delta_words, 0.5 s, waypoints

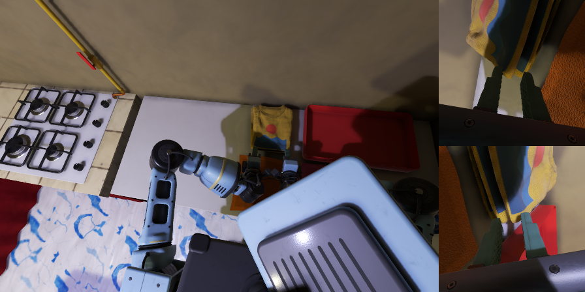R 194 824 261, 13 52 84, 5 -85 52, 24. L 64 826 279, 14 52 84, -4 85 -52, 24. Base. Camera 898, -10 93 35, 99 11 0

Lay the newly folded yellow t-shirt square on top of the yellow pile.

R right 63 up 53 away 14 tipnear 28 tipleft 4 L left 70 up 55 away 42 tipnear 29 tipleft 5 B500500500
